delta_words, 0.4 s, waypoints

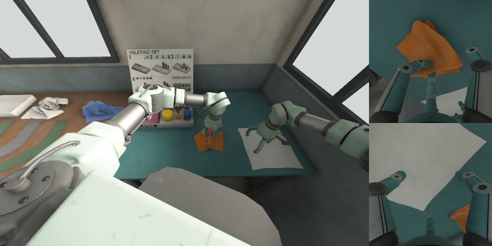R 405 597 358, 0 100 0, -100 0 -5, 109, tips 0 -63 147, 54 31 146, -54 31 147. L 144 584 404, 0 100 0, 0 0 100, 52, tips 0 85 146, 9 -2 145, -9 -2 145. Base. Head 22 50. Camera 653, 0 77 64, 100 0 0

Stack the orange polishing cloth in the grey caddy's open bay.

R right 0 open 1t500500500i500500500m500500500 L up 6 close 15t500500500i492501496m508502496
